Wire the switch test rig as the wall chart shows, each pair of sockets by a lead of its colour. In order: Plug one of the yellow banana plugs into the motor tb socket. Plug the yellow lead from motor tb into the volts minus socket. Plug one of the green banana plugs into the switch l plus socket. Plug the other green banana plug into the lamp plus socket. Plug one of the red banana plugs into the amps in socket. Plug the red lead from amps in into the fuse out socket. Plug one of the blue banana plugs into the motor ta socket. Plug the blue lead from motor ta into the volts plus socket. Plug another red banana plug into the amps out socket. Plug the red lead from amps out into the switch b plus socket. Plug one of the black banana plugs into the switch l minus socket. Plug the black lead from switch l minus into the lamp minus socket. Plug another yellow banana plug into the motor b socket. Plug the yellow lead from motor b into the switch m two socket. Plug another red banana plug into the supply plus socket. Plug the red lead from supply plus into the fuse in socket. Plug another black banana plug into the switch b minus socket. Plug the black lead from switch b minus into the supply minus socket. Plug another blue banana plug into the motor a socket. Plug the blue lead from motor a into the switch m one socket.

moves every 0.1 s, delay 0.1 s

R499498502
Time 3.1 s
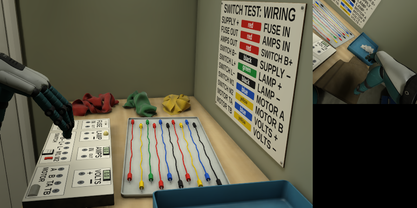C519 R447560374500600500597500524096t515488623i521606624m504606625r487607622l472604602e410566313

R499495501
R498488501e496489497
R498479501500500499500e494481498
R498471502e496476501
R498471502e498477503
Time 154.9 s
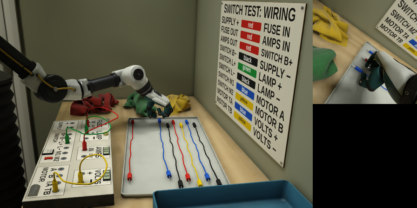C519 R503628560498600509599500516010t518529607i517565608m506543574r490540566l479539559e408580514

R499511499
R499507500
R498505500
hold
hold
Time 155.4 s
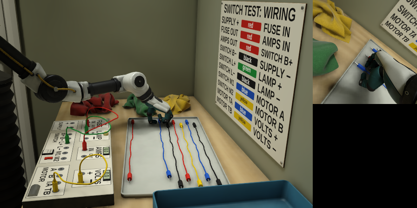C519 R503632560498600508598500518010t518529607i517565608m506543574r490540566l479539559e408580514

R499498500
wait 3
Rt500505500i501495500
hold
Ri501495500
Ri500495500
Rt500501500i500495500
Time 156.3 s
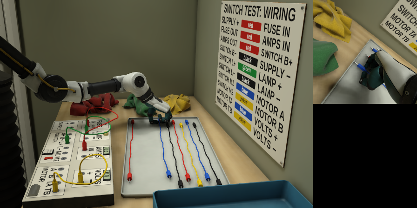C519 R503632560498600509598500518003t518534607i519560608m506543574r490540566l479539559e408580514

Rt500502500i500495500
Rt500499499i500499499
Rt500503497i501496497m500500499r500500499l500500499
Rt501508495i502493495m500500497r500500497l500500497
Rt501509496i501492496l501500497
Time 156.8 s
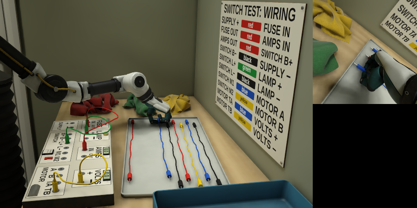C519 R503632560498600509598500518000t517535605i519556607m507543574r490540566l478539559e408580514

Rt501505498i501494498m500500497r500500497
R498495501t500504499i500496499m500500497r500500497l501501498
R498493501m500500497l501501498
R499490501t500505498i501495498m500500497r500500497l500500498
R499488501t501507497i501493497m500500497l500500498
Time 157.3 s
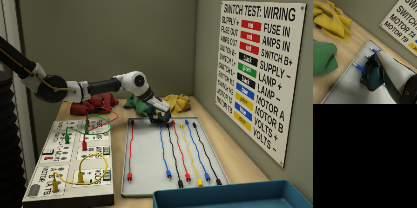C519 R503631560498600509598500518000t517536606i519554607m507544568r490540561l479540555e408580514

R499483500t501506497i501494497m500500497r500501497l500500498
R498479500i501495497m500500497l500501498
R498479500i501495497m500500497r500501498l500501498
R499483500m500501498r500501498
R499489500t501506497i501494497l500501499
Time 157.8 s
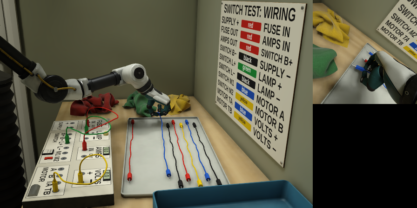C519 R503623560498600509598500518000t517536606i519554608m507544564r490541557l478541552e408580513

Rm500501499r499501499
Rt501507497r499502499
Ri501494497
hold
R498493500499500499500t501508496
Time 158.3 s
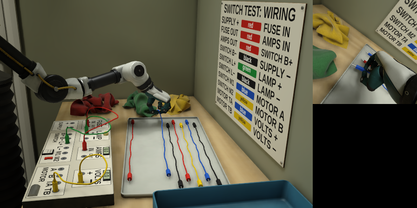C519 R503622560498600509598500518000t518536606i519553607m507545562r490543556l478542551e409580513

R496484499497499498500i502493497
R493470499494498498500
R490457499491498497500t501509496i501493496
R489447499489497496500t501509496i499492495
R488445499489497496500t501510495i499491494
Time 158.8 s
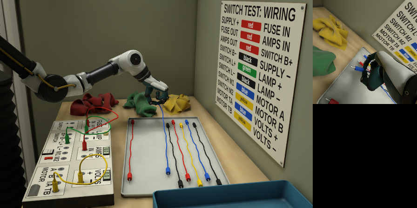C519 R500609559502600499598498520000t517537606i521552608m507545562r490543556l478542551e408580515

R489444499489497496500t502511494i501489493
R489444499488497496500t502512494
R489444499488497496500i500489493
R488444500488497496500
R488447499488497497500
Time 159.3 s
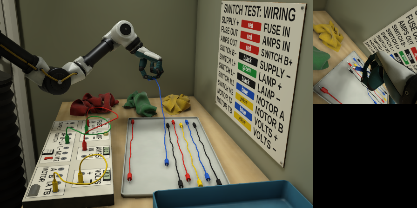C519 R496582558510598480596495526000t516538606i519552608m507545562r490543556l478542551e409576523

R488448499489497497500
R490457499491498497500
R493469499494498498500
R496482499496499499500
hold
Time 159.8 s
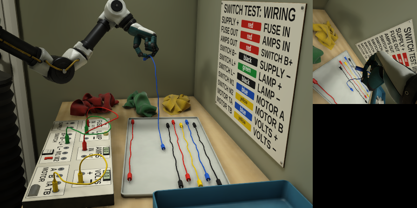C519 R492562557516593467595495531000t516538606i519552608m507545562r490543556l478542551e410568533

hold
hold
hold
hold
B499500499
R498498500 B491499494
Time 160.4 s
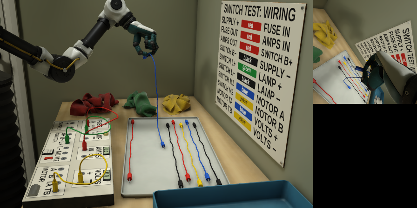C519 R492561557516593466595495531000t516538606i519552608m507545562r490543556l478542551e410567533

B477497485
B462496475
B451496467
B445496463
R498498502 B443495461
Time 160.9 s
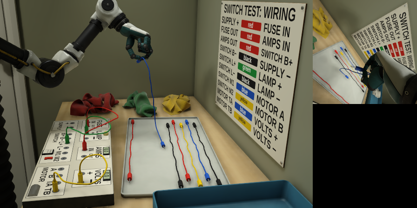C519 R484561534513593465597495524000t516538606i519552608m507545562r490543556l478542551e401568516

B445495463
B454496468
B466497476
B481498487
hold
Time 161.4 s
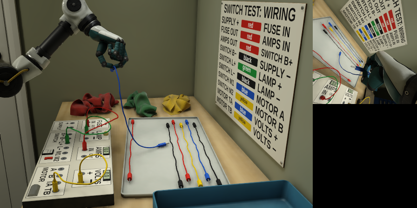C519 R466560494509593464599495512000t516538606i519552608m507545562r490543556l478542551e382567488

hold
hold
hold
hold
hold
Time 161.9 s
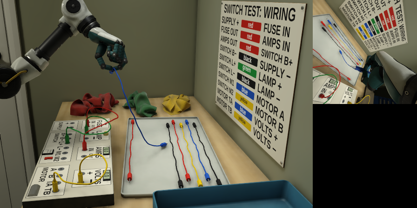C519 R466561493508593463599495511000t516538606i519552608m507545562r490543556l478542551e381567486

hold
hold
hold
hold
hold
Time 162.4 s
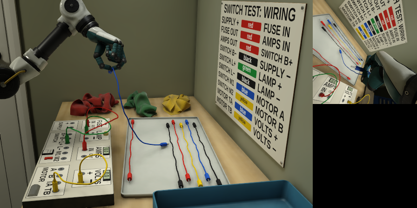C519 R466561493509593463599495511000t516538606i519552608m507545562r490543556l478542551e381567486

hold
hold
hold
R507491500497498499500
R517482500493496498500
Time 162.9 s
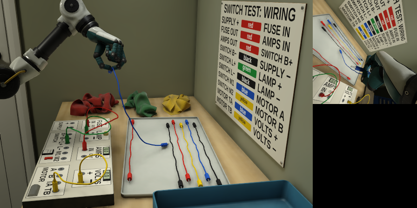C519 R466561492509592463599495511000t516538606i519552608m507545562r490543556l478542551e382566486

R528470500488494497500
R536463501485492496500
R541459501483491495500
R541459499483491495500
R535463495485491495500
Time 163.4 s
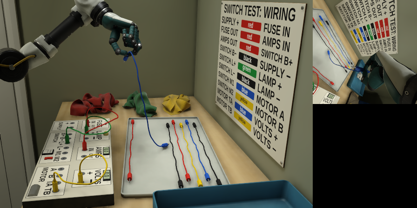C519 R481547492517583447597494523000t516538606i519552608m507545562r490543556l478542551e389552489

R527468490486492495500
R514480481488493496500
R501491472491495497500
R489502462494496498500
R481507457495497498500
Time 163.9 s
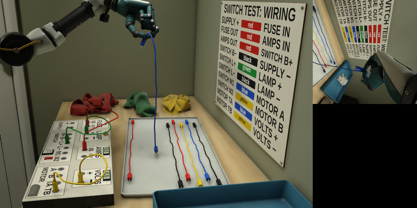C519 R493535484529568432593495536000t516538606i519552608m507545562r490543556l478542551e394544487

R477511455496498499500
R477511455496498499500
R477510455496498499500
R476511455496498499500
R476512457496499499500
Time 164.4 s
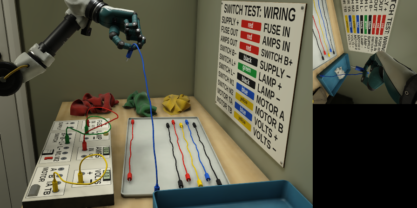C519 R484540462534562429591495540000t516538606i519552608m507545562r490543556l478542551e391563469

R477515458496499500500
R476521463496499500500
R475528467496498499500
R474535473497498499500
R473539476497498499500
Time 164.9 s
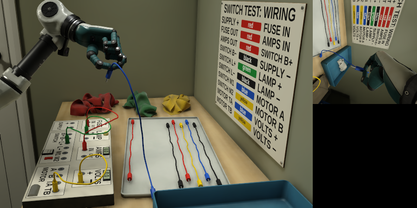C519 R472550442538556426590497543000t516538606i519552608m507545562r490543556l478542551e382575440

R472542478496498499500
R472543479496498499500
R472543479496498500500
R472544478496499500500
R472545478496499499500
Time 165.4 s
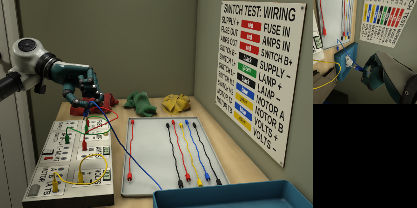C519 R459572430542550424588498547000t516538606i519552608m507545562r490543556l478542551e362574407

R473545480497498499500
R476543486497498500500
R479542493498499500500
R483540503
R486535509
